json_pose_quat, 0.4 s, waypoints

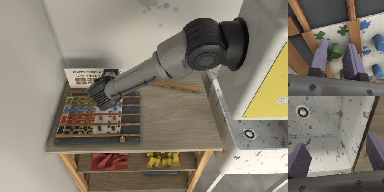R 222 -185 1028, -2 13 -99, -24 96 13, 94. L 382 536 859, 0 0 -100, -91 42 0, 28. Base. Camera -408 394 1743, 67 -2 -74, -2 -100 0
{"right": {"position": [0.222, -0.185, 1.028], "rotation": [0.000, -0.123, 0.990, 0.068], "gripper": 0.094}, "left": {"position": [0.382, 0.536, 0.859], "rotation": [0.001, 0.539, -0.842, 0.000], "gripper": 0.028}, "base": [0.000, 0.000, 0.000]}

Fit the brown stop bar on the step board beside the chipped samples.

{"right": {"position": [0.221, -0.185, 1.028]}, "left": {"position": [0.379, 0.525, 0.871], "rotation": [0.001, 0.541, -0.841, 0.000]}}
